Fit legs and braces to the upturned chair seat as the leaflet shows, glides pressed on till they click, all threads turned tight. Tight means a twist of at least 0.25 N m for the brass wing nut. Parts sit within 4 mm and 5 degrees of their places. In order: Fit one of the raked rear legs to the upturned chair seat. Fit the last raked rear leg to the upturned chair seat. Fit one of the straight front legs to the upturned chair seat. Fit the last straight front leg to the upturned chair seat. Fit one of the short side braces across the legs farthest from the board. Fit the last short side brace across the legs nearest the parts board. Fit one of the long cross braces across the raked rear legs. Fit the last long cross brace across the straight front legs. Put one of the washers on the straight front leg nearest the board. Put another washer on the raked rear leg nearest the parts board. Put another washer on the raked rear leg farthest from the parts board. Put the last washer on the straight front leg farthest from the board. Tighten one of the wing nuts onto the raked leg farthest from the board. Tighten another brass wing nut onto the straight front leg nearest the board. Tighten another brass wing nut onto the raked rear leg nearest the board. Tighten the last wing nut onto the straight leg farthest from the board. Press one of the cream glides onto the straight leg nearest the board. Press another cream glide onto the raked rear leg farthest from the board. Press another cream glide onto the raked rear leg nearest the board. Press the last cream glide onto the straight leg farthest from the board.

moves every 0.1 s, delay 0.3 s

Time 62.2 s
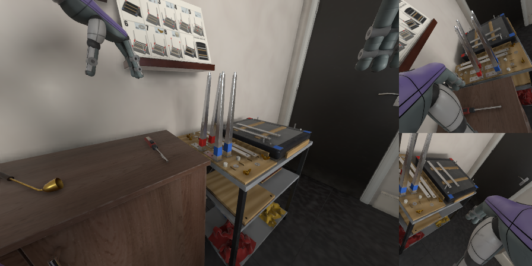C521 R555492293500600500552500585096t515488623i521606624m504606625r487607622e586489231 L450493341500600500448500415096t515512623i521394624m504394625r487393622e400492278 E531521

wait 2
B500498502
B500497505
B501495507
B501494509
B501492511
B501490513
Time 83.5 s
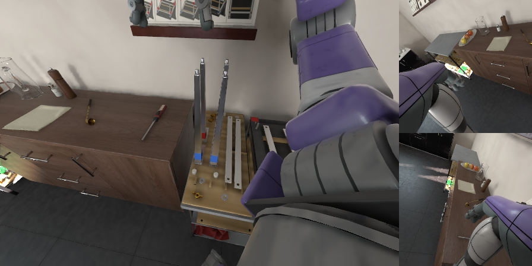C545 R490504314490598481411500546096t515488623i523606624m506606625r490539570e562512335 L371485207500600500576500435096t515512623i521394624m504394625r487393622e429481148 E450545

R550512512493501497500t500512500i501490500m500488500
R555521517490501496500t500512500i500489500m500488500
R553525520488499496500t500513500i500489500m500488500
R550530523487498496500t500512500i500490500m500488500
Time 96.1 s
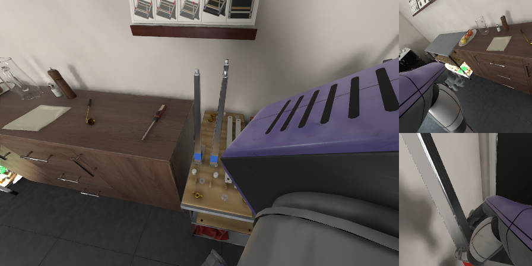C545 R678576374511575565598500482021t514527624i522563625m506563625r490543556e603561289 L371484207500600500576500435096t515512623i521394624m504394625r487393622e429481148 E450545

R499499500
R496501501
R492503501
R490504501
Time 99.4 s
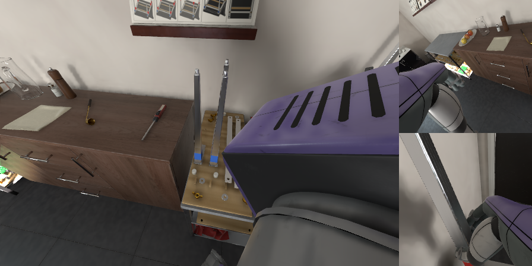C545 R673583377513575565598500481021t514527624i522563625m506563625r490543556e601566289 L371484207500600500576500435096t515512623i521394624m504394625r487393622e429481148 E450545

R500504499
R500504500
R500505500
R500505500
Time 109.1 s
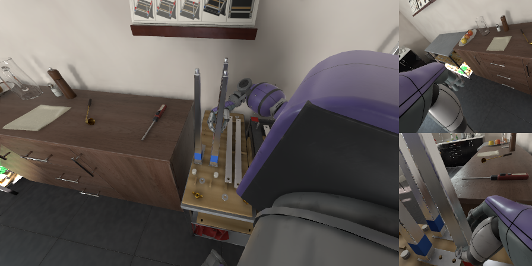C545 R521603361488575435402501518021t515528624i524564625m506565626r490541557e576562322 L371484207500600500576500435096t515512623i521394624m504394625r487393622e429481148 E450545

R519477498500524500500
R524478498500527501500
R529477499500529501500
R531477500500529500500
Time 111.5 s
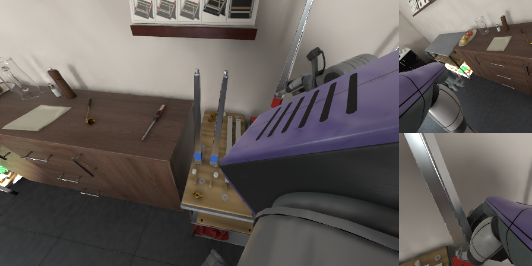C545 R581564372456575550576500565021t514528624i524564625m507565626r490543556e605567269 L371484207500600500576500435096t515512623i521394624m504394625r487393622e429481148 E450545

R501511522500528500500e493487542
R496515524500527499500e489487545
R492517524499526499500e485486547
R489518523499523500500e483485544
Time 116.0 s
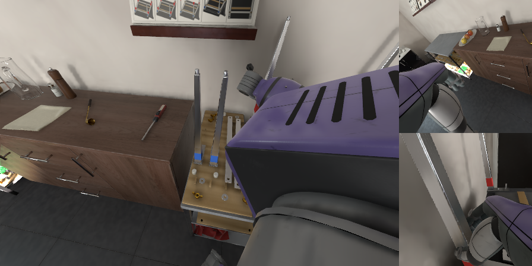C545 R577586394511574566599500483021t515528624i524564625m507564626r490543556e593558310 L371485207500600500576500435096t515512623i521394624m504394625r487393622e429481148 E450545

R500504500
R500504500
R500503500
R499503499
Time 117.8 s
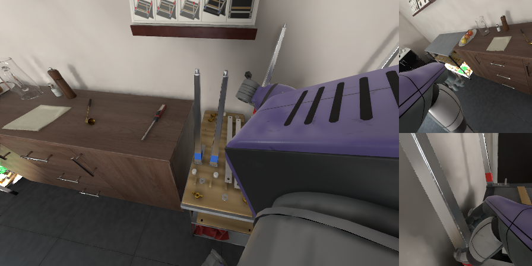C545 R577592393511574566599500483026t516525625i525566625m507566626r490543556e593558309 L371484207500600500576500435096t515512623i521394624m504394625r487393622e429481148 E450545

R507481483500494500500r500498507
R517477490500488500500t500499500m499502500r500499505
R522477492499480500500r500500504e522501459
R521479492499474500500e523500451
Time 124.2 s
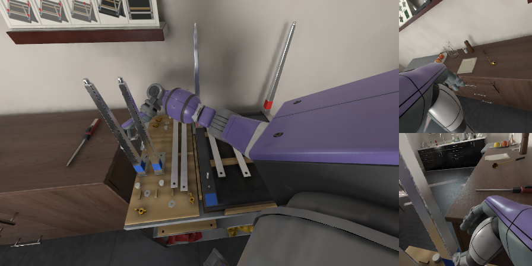C545 R438599330508574433401500489042t515519624i524575625m506576625r490541566e520569329 L371484207500600500576500435096t515512623i521394624m504394625r487393622e429481148 E450545

R474500487501496500500 B491493482
R477500488500497500500 B492494482
R478500489500497500500 B493494484
R480500490500497500500 B493494486
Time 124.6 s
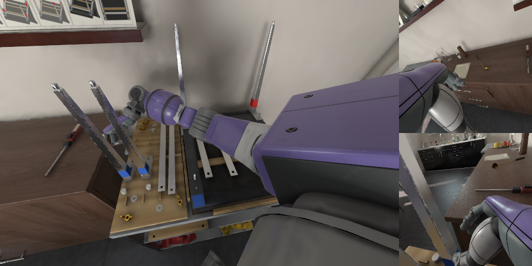C545 R425599325512574434402500483042t515519624i524575625m506576625r490541566e506566325 L371484207500600500576500435096t515512623i521394624m504394625r487393622e429481148 E450545

R484499491 B494495488
R487500493501498500500 B495496490
R489500494 B496497492
R490500495500499500500 B497498494
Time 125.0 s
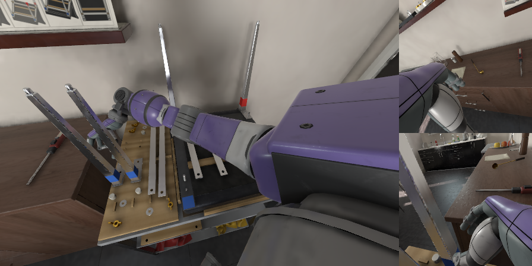C545 R416599320515574434402500478042t515519624i524575625m506576625r490541566e494561321 L371484207500600500576500435096t515512623i521394624m504394625r487393622e429481148 E450545

R494501497 B498499495
hold
R499500500
hold
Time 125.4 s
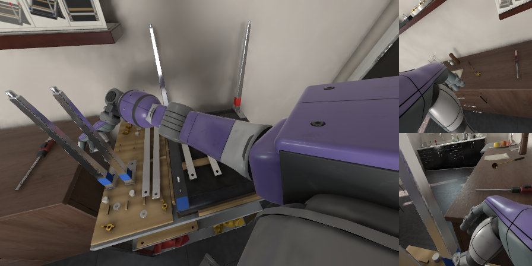C545 R411599317516574435403500476042t515518624i524575625m506576625r490541566e487557317 L371484207500600500576500435096t515512623i521394624m504394625r487393622e429481148 E450545

hold
hold
R504501494
R507502488500499500500
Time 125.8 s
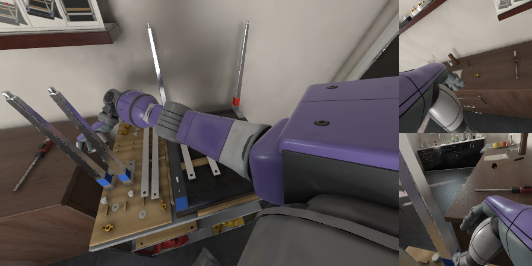C545 R410598317516574435403500476042t515519624i524575625m506576625r490541566e486556317 L371484207500600500576500435096t515512623i521394624m504394625r487393622e429481148 E450545

R508504486
R505503487
R503503488
R503503490
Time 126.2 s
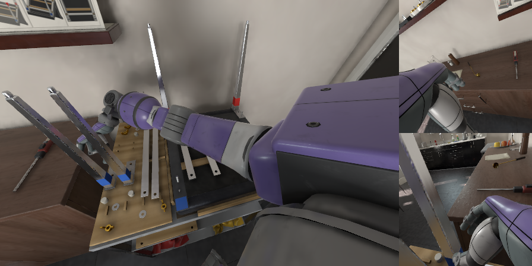C545 R412599314517574435403500475042t515518624i524575625m506576625r490541566e490561318 L371484207500600500576500435096t515512623i521394624m504394625r487393622e429481148 E450545

R502503493
R501501496
hold
hold
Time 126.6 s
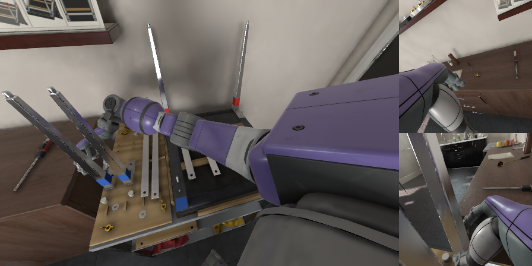C545 R413600309517574435403500475042t515519624i524575625m506576625r490541566e495566318 L371484207500600500576500435096t515512623i521394624m504394625r487393622e429481148 E450545

hold
Rt500505500i500495500m500495500
hold
Ri500495500m500495500
Rt500504500i500495500m500495500
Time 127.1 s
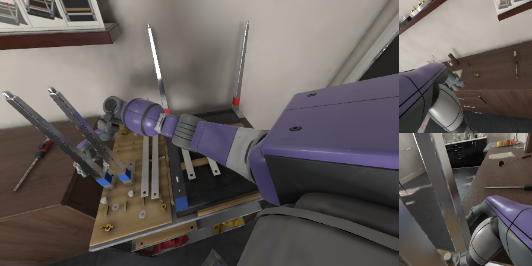C545 R414600308517574435403500475042t515519624i524575625m506576625r490541566e495567318 L371484207500600500576500435096t515512623i521394624m504394625r487393622e429481148 E450545

Ri500495500m500495500
Rt500504500i500495500m500495500
Rt500504500i500495500m500495500
Rt500504500i500499500m500497500
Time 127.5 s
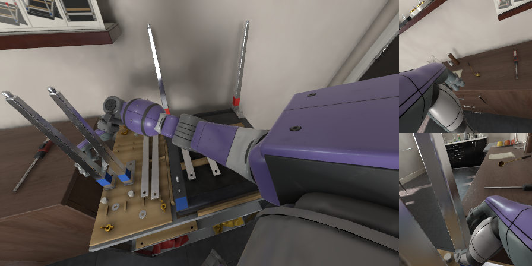C545 R414600308517574435403500475028t515524624i524568626m506568625r490541566e495567318 L371484207500600500576500435096t515512623i521394624m504394625r487393622e429481148 E450545

Rt501511497i499494498m500495497r500500499
Rt502523493i498489496m500490495r500500497
Rt503531487i498484494m499485493
Rt503530488r500500497
Rt503530488i498483494m499484493r500500497
Rt503530488
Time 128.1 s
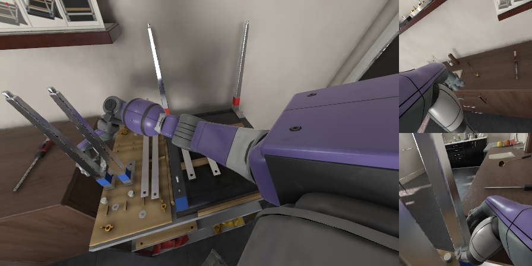C545 R414600308517574435403500475021t516528624i524564625m506565625r490541564e495567318 L371484207500600500576500435096t515512623i521394624m504394625r487393622e429481148 E450545

Rr500501497
hold
hold
R500494500r500501497
R500488500
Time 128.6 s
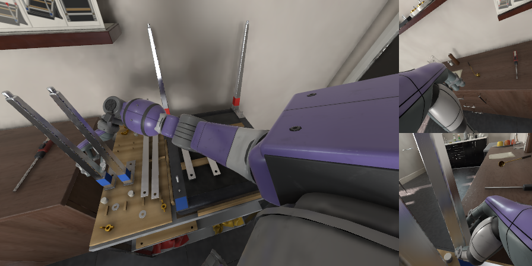C545 R414601308517574435403500475020t515529624i524564625m505564625r490541559e495567318 L371484207500600500576500435096t515512623i521394624m504394625r487393622e429481148 E450545

R499483502
R498484504
R496486510
R495489516
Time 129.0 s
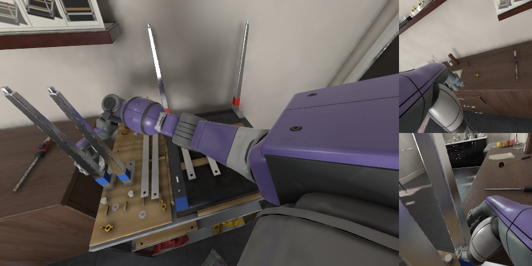C545 R414598308517574435403500475020t515529624i524564625m505564625r490542556e496567318 L371484207500600500576500435096t515512623i521394624m504394625r487393622e429481148 E450545

R498492521
R504494523
R513493524
R521492523
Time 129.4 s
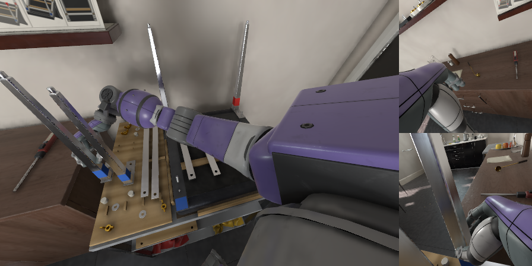C545 R412593313517574435403500475020t515528624i524563625m505564625r490542556e493562319 L371484207500600500576500435096t515512623i521394624m504394625r487393622e429481148 E450545

R530490520
R537488517
R543486510e546514518
R547485503e551514517
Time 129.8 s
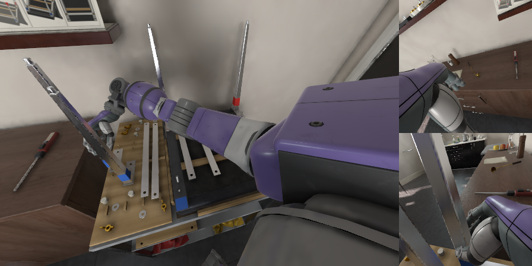C545 R418590323517574435403500475020t514529624i524563625m505564625r490542556e493558322 L371484207500600500576500435096t515512623i521394624m504394625r487393622e429481148 E450545

R551484496
R550484489
R549485482t505531487i497483494r500501500
R546486477
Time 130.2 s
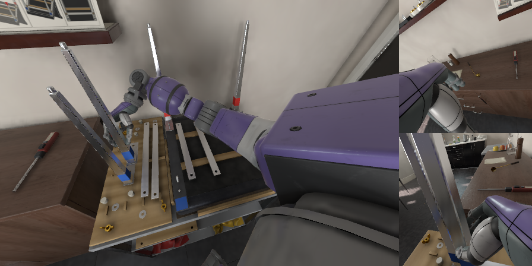C545 R437585326517575436403500475020t514528624i524563625m505564625r490542556e511563329 L371484207500600500576500435096t515512623i521394624m504394625r487393622e429481148 E450545

R543486472
R540487467
R537488463
R535489460e543494495
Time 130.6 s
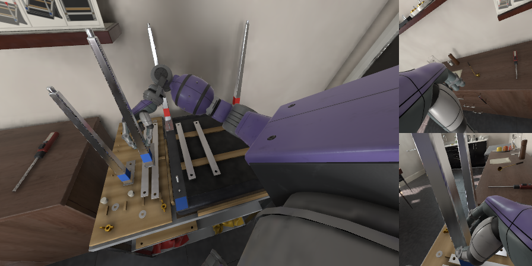C545 R457579318517575436403500475020t515529624i524564625m505564625r490543556e534568331 L371484207500600500576500435096t515512623i521394624m504394625r487393622e429481148 E450545

R530491459e538491495
R524493461
R518495465
R513496471
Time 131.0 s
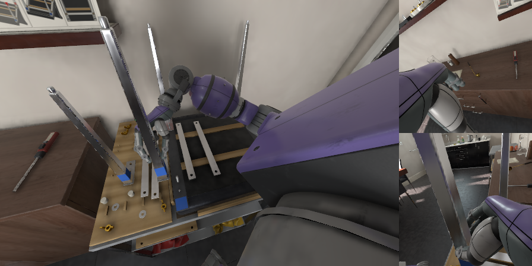C545 R472575302517575436403500475020t515528624i524563625m505564625r490543556e553567330 L371484207500600500576500435096t515512623i521394624m504394625r487393622e429481148 E450545

R509497479
R505499486
R502500493
hold
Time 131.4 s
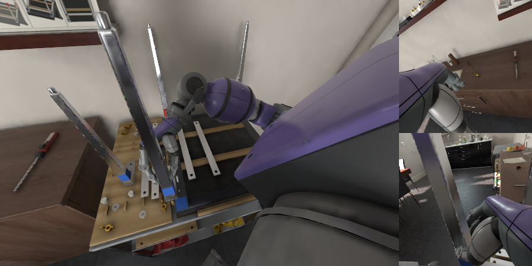C545 R480573288517574435403500475020t515529624i524564625m505564625r490543556e563565328 L371485207500600500576500435096t515512623i521394624m504394625r487393622e429481148 E450545

R500499500
hold
hold
R503500501
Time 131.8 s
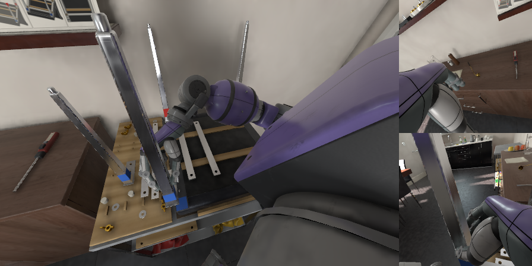C545 R481573285517574435403500475020t515529624i524564625m505564625r490543556e565564327 L371485207500600500576500435096t515512623i521394624m504394625r487393622e429481148 E450545

R506502502
R508503502500501499500
R509503502
R509503502
R508504502
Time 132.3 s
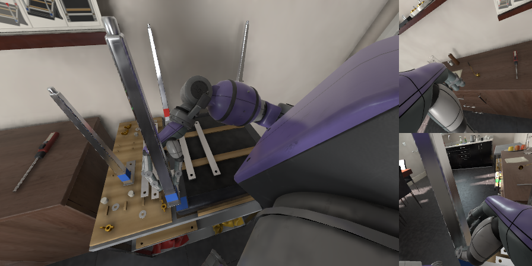C545 R482574286517574435403500475020t515529624i524564625m505564625r490543556e567564327 L371485207500600500576500435096t515512623i521394624m504394625r487393622e429481148 E450545

R504503501
R502502501t505531487m501485494
hold
hold
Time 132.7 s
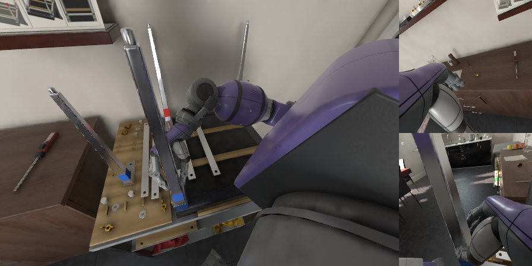C545 R486576286517574435403501476020t515529624i524564625m505564625r490543556e572561326 L371485207500600500576500435096t515512623i521394624m504394625r487393622e429481148 E450545

hold
R500500500501501499500
R500501499
R500502499501501499500
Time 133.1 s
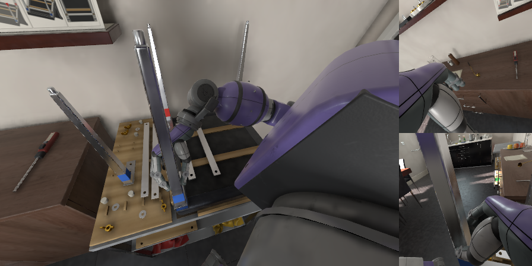C545 R486576287517574435403501476020t515529624i524564625m508565625r490543556e572561325 L371485207500600500576500435096t515512623i521394624m504394625r487393622e429481148 E450545

R500502500501501500500
R500502500
R500502500
R500502500
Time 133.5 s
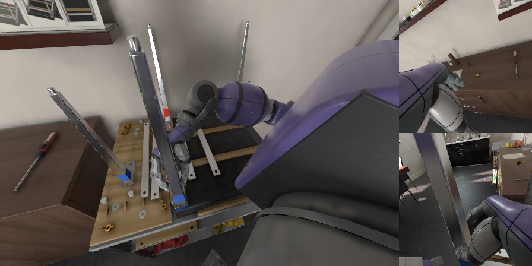C545 R486577286517575436403503477020t515529624i524564625m508565625r490543556e573561325 L371485207500600500576500435096t515512623i521394624m504394625r487393622e429481148 E450545

R500502500
R500502500t506531487m498484493
R500502500
R500502500
